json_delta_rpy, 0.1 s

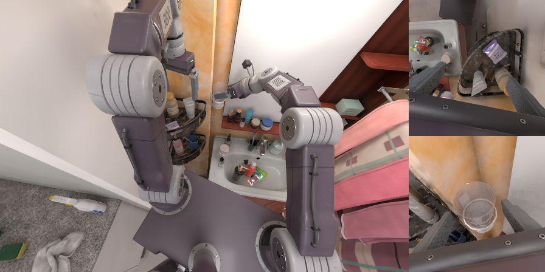R 571 198 1321, 28 69 -67, 93 -37 0, 88. L 363 302 1445, 0 0 -100, 0 100 0, 110. Camera 7 34 1819, 49 23 -84, 43 -90 0

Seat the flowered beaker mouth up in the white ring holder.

{"right": {"position": {"x": -7.5, "y": -16.3, "z": 4.5}}, "left": {"position": {"x": -0.4, "y": -0.4, "z": 0.2}}}
